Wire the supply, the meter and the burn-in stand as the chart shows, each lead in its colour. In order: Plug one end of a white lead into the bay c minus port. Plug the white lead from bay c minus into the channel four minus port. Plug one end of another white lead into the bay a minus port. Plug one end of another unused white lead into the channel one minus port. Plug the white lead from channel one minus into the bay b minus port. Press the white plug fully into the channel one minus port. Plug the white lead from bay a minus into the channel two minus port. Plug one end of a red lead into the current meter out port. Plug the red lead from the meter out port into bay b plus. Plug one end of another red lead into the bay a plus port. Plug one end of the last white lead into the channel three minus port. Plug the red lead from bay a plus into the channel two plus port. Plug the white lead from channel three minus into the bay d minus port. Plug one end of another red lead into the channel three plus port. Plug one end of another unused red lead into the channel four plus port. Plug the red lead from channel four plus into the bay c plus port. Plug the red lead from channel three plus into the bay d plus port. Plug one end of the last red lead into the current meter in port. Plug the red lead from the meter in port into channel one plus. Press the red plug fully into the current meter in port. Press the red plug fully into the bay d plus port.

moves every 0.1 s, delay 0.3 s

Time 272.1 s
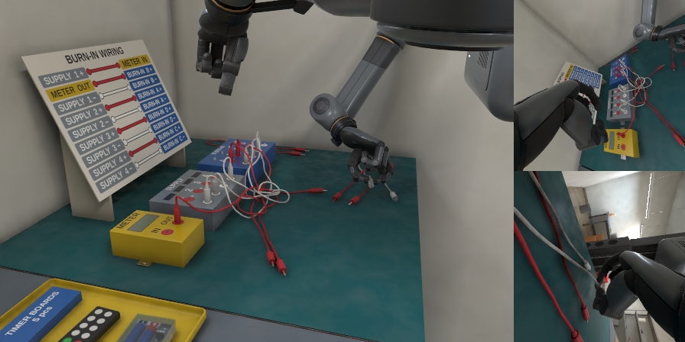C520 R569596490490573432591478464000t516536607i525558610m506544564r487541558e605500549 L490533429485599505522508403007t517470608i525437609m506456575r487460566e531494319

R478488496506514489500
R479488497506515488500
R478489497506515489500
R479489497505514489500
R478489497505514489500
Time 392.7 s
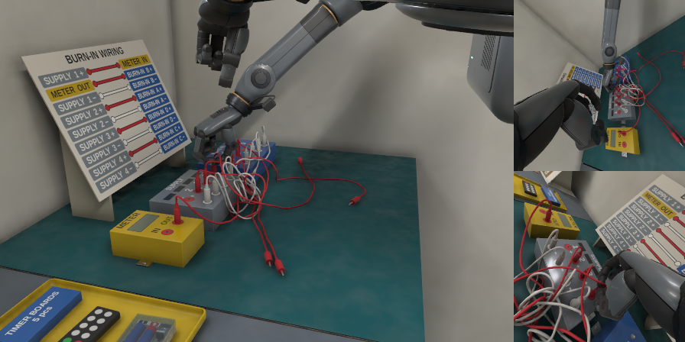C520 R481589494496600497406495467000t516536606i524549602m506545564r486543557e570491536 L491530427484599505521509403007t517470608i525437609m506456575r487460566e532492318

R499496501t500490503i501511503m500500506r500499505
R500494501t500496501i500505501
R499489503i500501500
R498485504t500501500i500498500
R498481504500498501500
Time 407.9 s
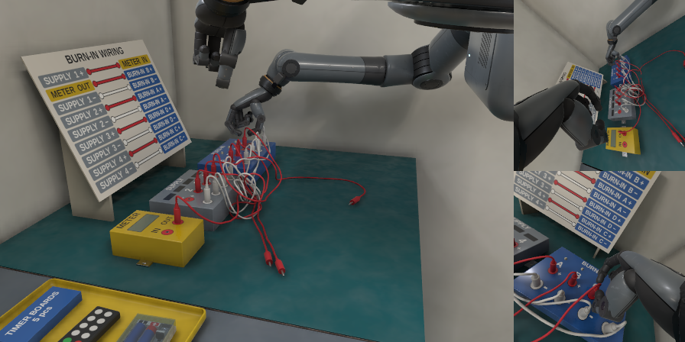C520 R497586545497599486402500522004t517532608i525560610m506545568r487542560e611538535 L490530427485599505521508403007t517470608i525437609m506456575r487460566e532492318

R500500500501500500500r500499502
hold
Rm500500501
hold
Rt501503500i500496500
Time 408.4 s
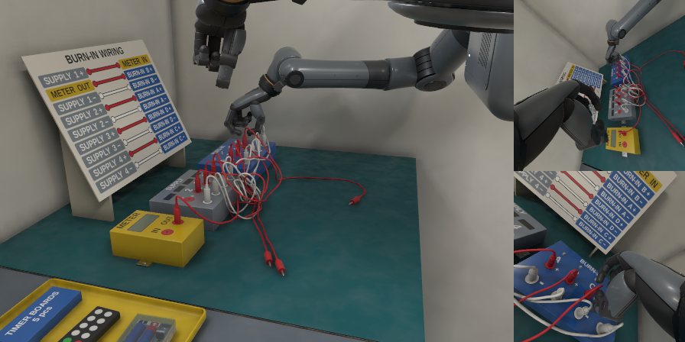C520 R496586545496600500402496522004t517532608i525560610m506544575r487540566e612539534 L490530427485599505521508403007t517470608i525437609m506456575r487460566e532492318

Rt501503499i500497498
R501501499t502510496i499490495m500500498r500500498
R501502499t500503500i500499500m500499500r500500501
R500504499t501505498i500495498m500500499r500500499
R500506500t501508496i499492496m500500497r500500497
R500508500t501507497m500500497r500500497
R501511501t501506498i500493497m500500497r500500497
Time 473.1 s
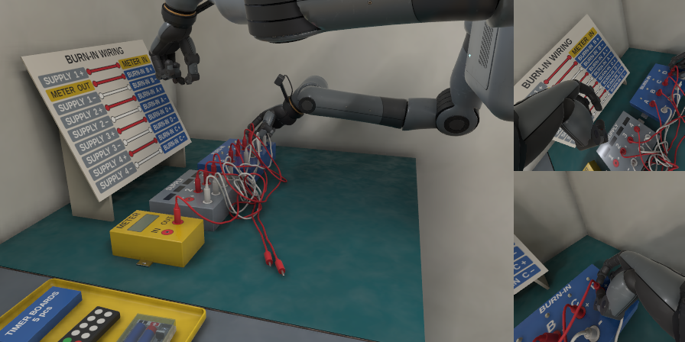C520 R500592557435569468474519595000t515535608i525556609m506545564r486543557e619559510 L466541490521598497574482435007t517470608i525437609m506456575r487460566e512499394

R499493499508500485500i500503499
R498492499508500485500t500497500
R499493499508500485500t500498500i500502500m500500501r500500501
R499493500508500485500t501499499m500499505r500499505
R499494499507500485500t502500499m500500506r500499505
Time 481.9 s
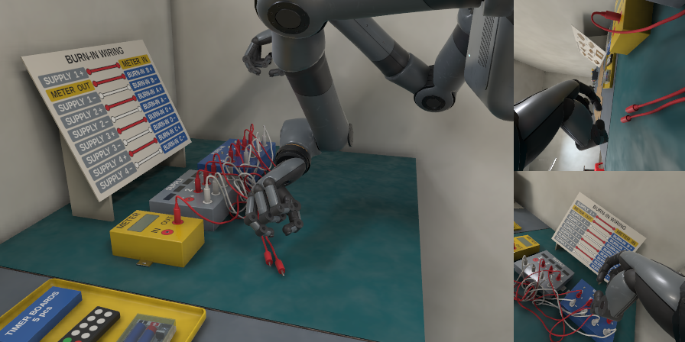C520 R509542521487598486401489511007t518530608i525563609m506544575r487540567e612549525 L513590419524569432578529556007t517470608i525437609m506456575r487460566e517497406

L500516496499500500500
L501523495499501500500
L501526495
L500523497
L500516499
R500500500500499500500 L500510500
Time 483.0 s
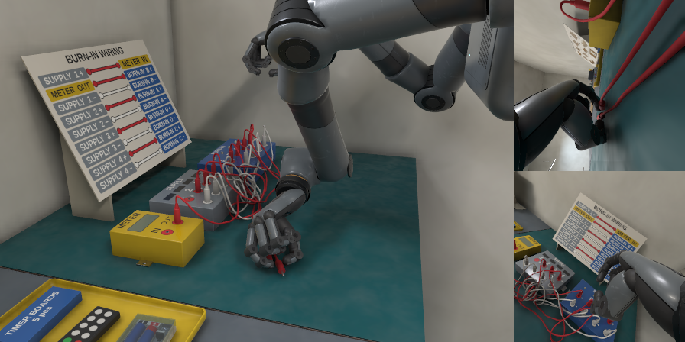C520 R509542521488598485401489510007t518530608i525563609m506544575r487540567e612549525 L513604417523568431578530555007t516470608i525437609m506456575r487460566e520508408

hold
L501502499t502497500i500505500
L500503499t501496501
L500504499i500500499
Lt501497500i500499499
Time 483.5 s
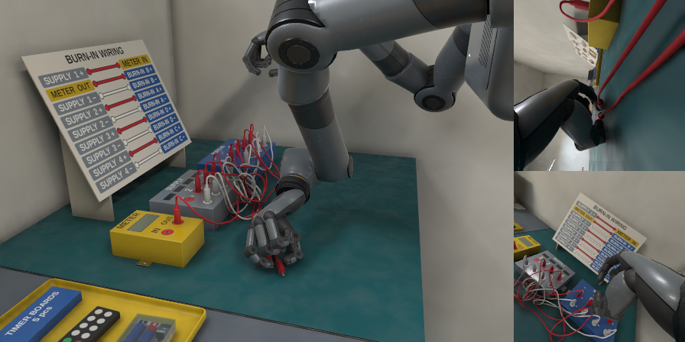C520 R509542521488598485401489511007t518530608i525563609m506544575r487540567e612549525 L513604417523569431578529555007t516469607i525437609m506456575r487460566e520508407

Lt501497500i500499500
hold
L500501499t502497500
L500496499t502497500
L500491499t502497500
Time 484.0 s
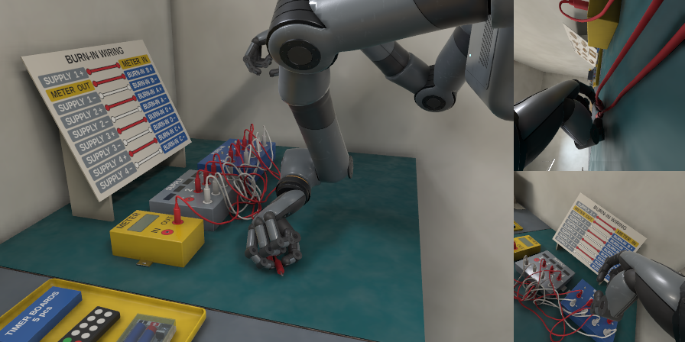C520 R509542521488598485401489511007t518530608i525563609m506544575r487540567e612549525 L513605417523569431578530555002t515465607i525438609m506456575r487460566e520508408

L500486499t501497500
L500487500t500497500
L500493500
Lt500497500
Lt501500499i500503499
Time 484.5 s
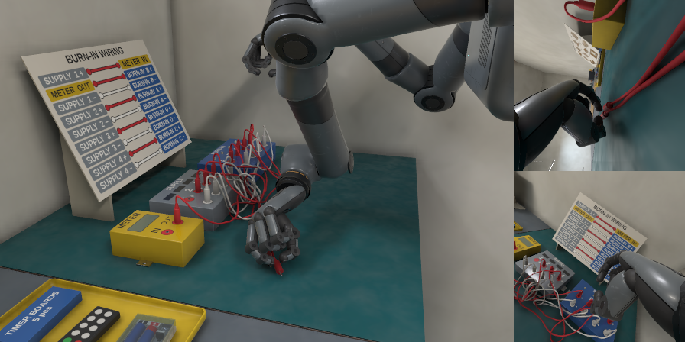C520 R509542521488598485401489511007t518530608i525563609m506544575r487540567e612549525 L513600417523569431578530555000t517461608i525438609m506456575r487460566e518505406

Lt501494496i499509496m500500497r500500498
Lt500498500i500505500m500501500r500500501
Li500503501m500500501r500500501
Lt499508502i500498502r500500501
L500500499t500514502i501493500
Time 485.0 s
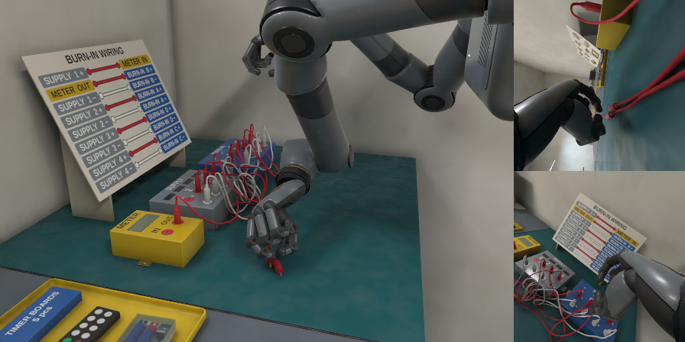C520 R509542521488598485401489511007t518530608i525563609m506544575r487540567e612549525 L513599417523569431578530555000t518457606i525444607m506456574r487460566e518504406

L500500498t500512500
L499500498
L499499498
L499500498
L500503499
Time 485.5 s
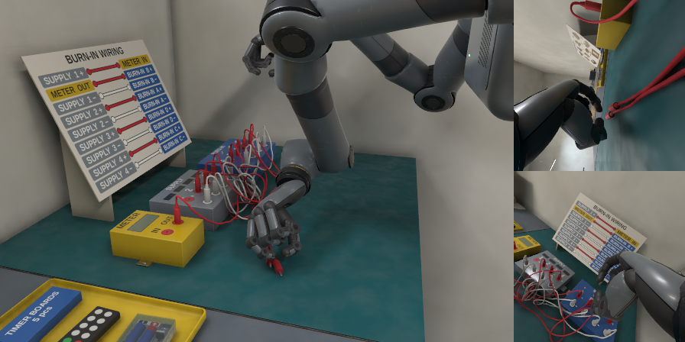C520 R509542521488598485401489511007t518530608i525563609m506544575r487540567e612549525 L513600416523568431578530555006t517469608i525438609m506456575r487460567e518504406

L500505500
L500506500
L500507500
L501508500e503504503
L501507500e503504504
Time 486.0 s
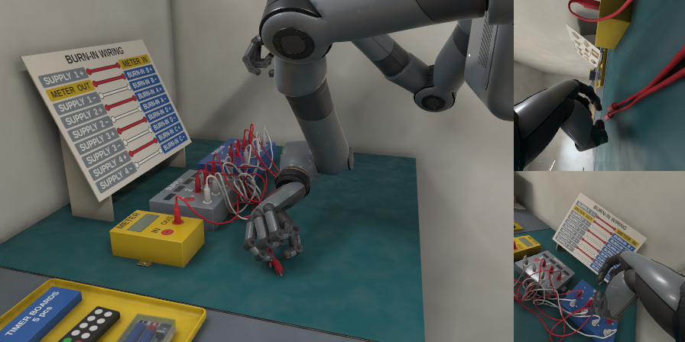C520 R509542521488598485401489511007t518530608i525563609m506544575r487540567e612549525 L513601416523568431578530555008t517471607i525437609m506456575r487460567e518505406

L500506500
hold
hold
L500502499t501498501i500501501
Lt501495500i499504500
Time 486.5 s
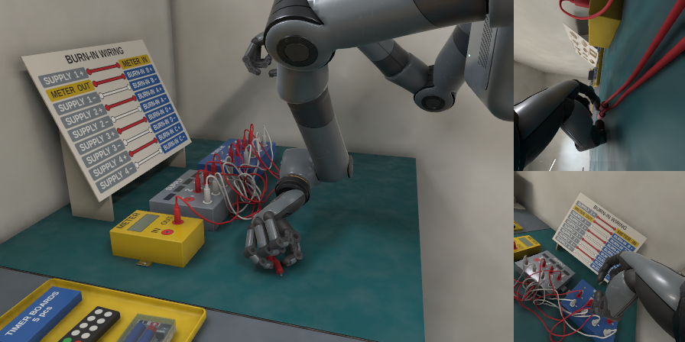C520 R509542521488598485401489511007t518530608i525563609m506544575r487540567e612549525 L513604416523568431578530555007t516470607i525437609m506456575r487460567e519507407

L500502499i499505500
R500500499 Li500505500
Li499505500
Li500499500
Lt502497498i500505497m500500499r500500499
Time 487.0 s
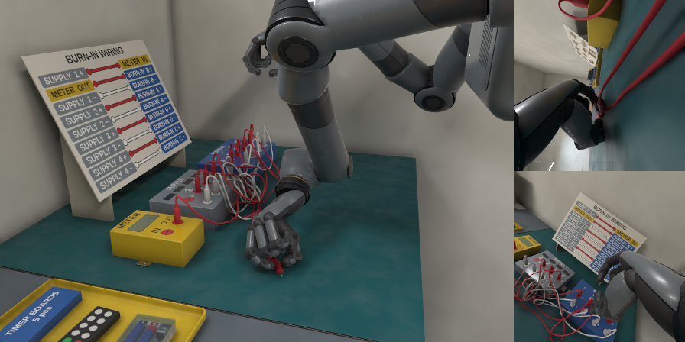C520 R509542521488598485401489511007t518530608i525563609m506544575r487540567e612549525 L513604416523569431578529555002t516467607i525441609m506456575r487460567e519508407

Lt502492495i499509494m500500497r500500497
Lt503487494i499514492
Lt503488495m500500497r500500497
Lt503487494i499514492m500500497r500500497
Lt503486494m500500497r500500497
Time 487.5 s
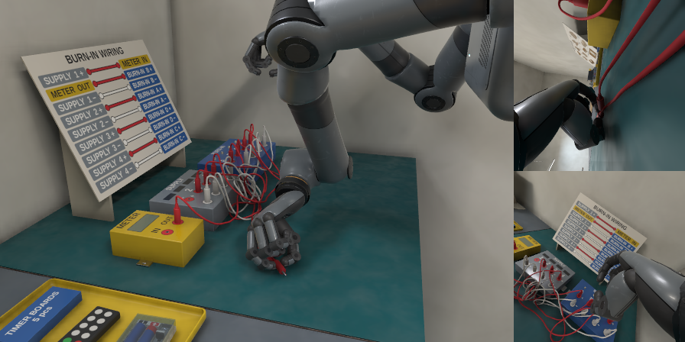C520 R509542521488598485401489511007t518530608i525563609m506544575r487540567e612549525 L513604416523569431578530555000t516465606i525443608m506456573r487460565e519508407

L500499499m500500497r500500497
L500495499m500500497r500500497
R500500500 L500490499t504488494i499513492m500500497
L500486500t503493497i499509495m500500497r500499497
L500487500t503495498i500507496m500500497
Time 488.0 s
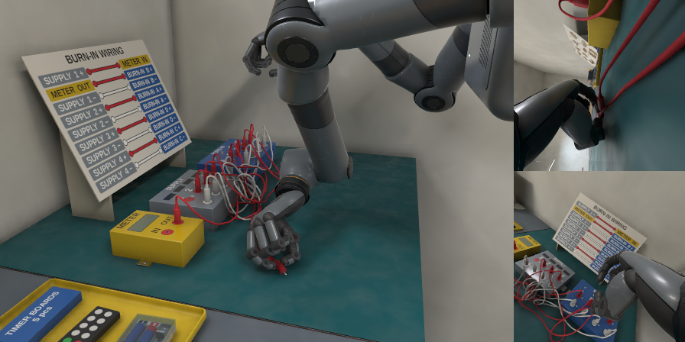C520 R509542521488598485401489511007t518530608i525563609m506544575r487540567e612549525 L513604416523569431578530555000t515465607i525443609m506456569r487460560e519507407

Lm500500497
Lm500499498r500499499
Lr500498499
hold
L500499500t501492496i499509494
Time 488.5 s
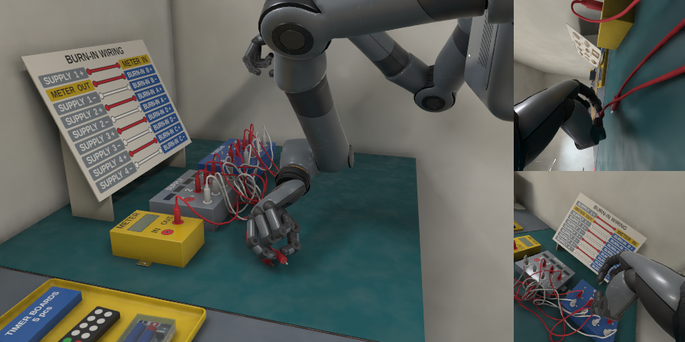C520 R509542521488598485401489511007t518530608i525563609m506544575r487540567e612549525 L513599416523569431578530555000t516465607i525443609m506456564r487459557e518503406

L498497501502502501500t502491496i499510494
L493494502505504502500t502490496i499511494
L488491502509506503500
L485488503512509504500
L483486503513511504500
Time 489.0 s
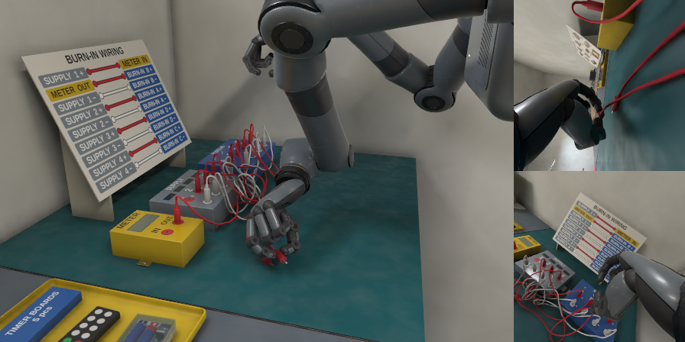C520 R509542521488598485401489511007t518530608i525563609m506544575r487540567e612549525 L512598416521570432579529554000t516465607i525443609m506455563r486457556e517501405

L481485504513512504500t503489495i499512492e493469485
L480485505513513503500t503487494i499514491e494468483
L479484505513514502500t502490495i499511493e495469481
L478483504512515501500
L477482503510516500500
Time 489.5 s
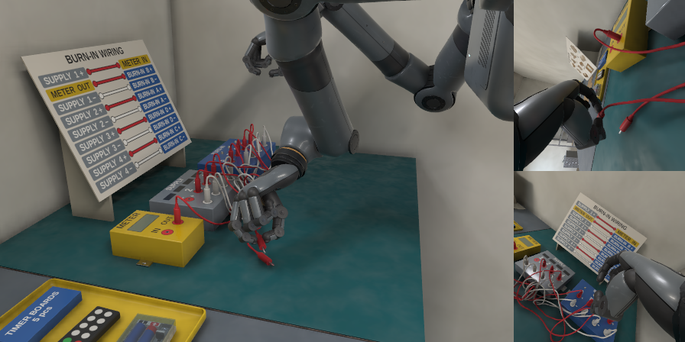C520 R509542521488598485401489511007t518530608i525563609m506544575r487540567e612549525 L502592419504585447586524544000t516465607i525444610m506455563r486457556e513486397

L478482504508517499500t504488494i499513491e496480468
L479482504508517499500t504486493i499515490e495490459
L479484504509517498500t505484492i499517488e496495454
L479488502509517498500t505481490i499518486e498498453
L479491502510516497500t505479489i498520485e501504452
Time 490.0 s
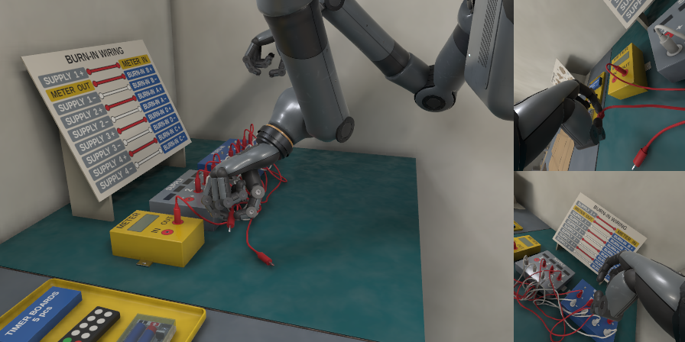C520 R509542521488598485401489511007t518530608i525563609m506544575r487540567e612549525 L490583422491593465596517521000t515465607i525444610m506455563r486457556e510474382

L481495502512514496500t505479488i498521484e503511449
L481498502514512495500e506511452
L482500501515511495500i498521483e508506461
L484502501515510494500e508505468
L486502501516509493500e509505471
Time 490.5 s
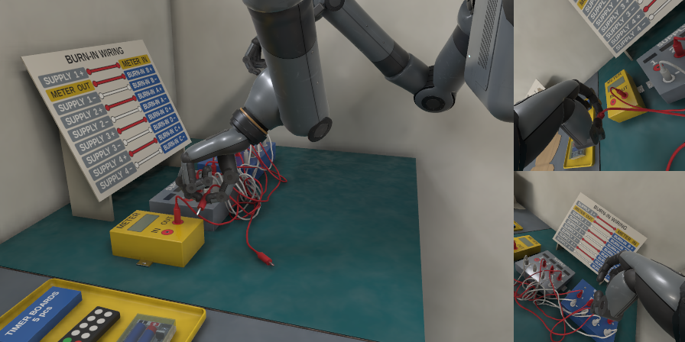C520 R509542521488598485401489511007t518530608i525563609m506544575r487540567e612549525 L479578424489599487599510495000t515465607i525444610m506455563r486457556e511476356

L486503501517508492500
L487504500516507491500
L488504500516506491500
L489505501517506491500t511482491
L489505501517505490500
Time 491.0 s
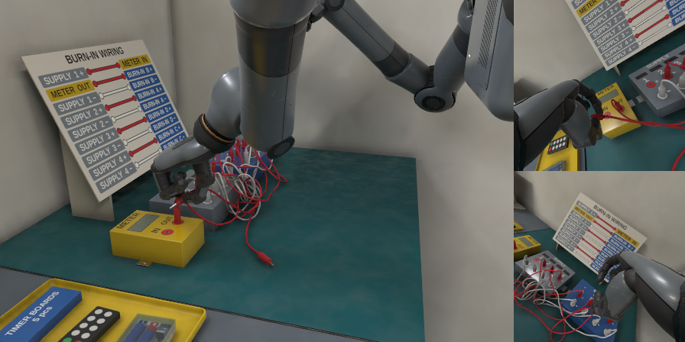C520 R509542521488598485401489511007t518530608i525563609m506544575r487540567e612549525 L472579426502599516598502479000t511462605i525446609m506455563r486457556e516480342

L489505500516505489500
L490506500516504489500
L491506500515504490500t511483491i499518485
L492506501514504491500t510487494i499515489
L494505501512503492500
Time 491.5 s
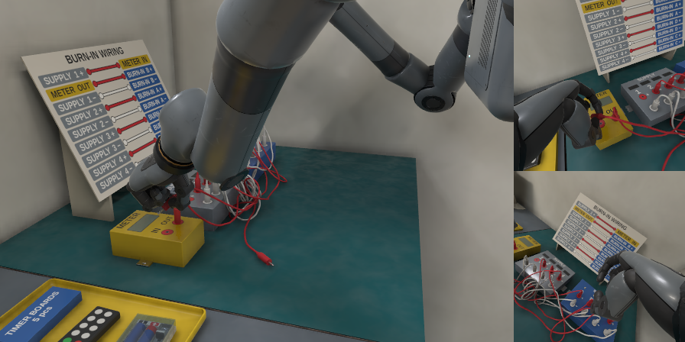C520 R509542521488598485401489511007t518530608i525563609m506544575r487540567e612549525 L467581427522588543594492467000t511462606i525446609m506455563r486457556e518489335

L497504500508501494500t510489495i499513490m500500499
L498502500504500497500t508493497i499510492
L499500501502500499500
hold
Lm500500501
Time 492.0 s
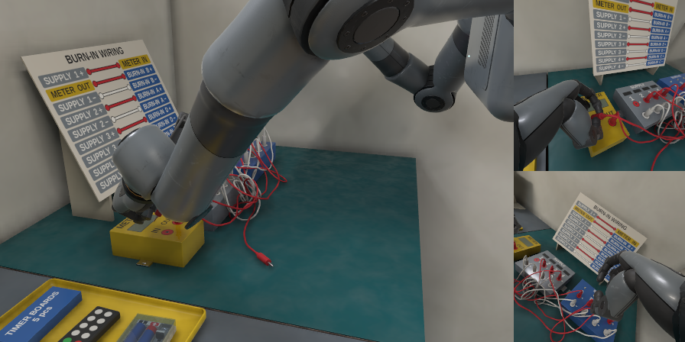C520 R509542521488598485401489511007t518530608i525563609m506544575r487540567e612549525 L464583428536573558591487460000t514463606i525445610m506455563r486457556e518496336

hold
hold
hold
hold
L501501499503500498500e501505499
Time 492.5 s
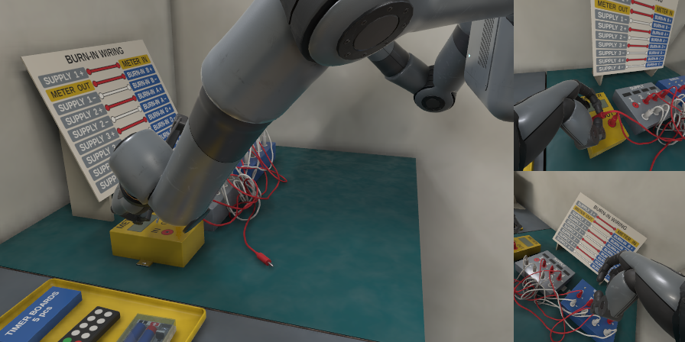C520 R509542521488598485401489511007t518530608i525563609m506544575r487540567e612549525 L464583428537572559591487460000t516465607i525445609m506455563r486457556e518496336

L501502499506500495500e501511499
L501504499509500492500
L500505499511500489500
L500504499512499488500
L501505499512499488500
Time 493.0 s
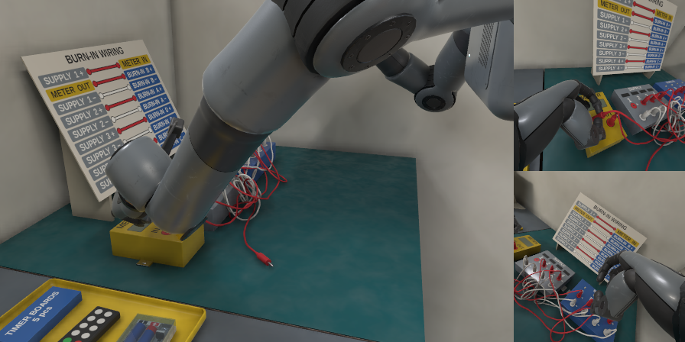C520 R509542521488598485401489511007t518530608i525563609m506544575r487540567e612549525 L464584428541564564590484459000t516465607i525445609m506455563r486457556e518500336

L501504499512499489500
L502504499512499489500
L501504499510500491500
L500503500507500494500
hold
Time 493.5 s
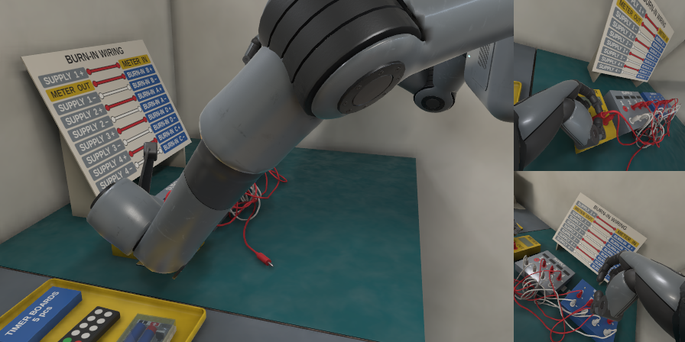C520 R509542521488598485401489511007t518530608i525563609m506544575r487540567e612549525 L465585428551538577586474455000t516465607i525445609m506455563r486457556e518508339

L501500500501500499500
hold
hold
hold
hold
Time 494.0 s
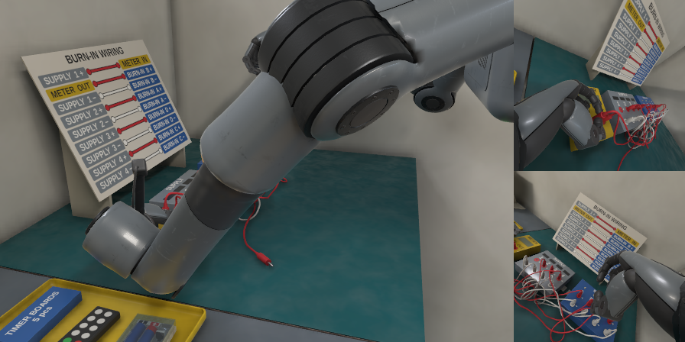C520 R509542521488598485401489511007t518530608i525563609m506544575r487540567e612549525 L465586428554530579584473453000t516465607i525445609m506455563r486457556e518511341

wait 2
L500500500
hold
L500501501t504492497i499510493
L500503501
L500504501
L500504500
L500504500t503491496
L500505500t504489495i499512491
L501505500t504487494i499514490
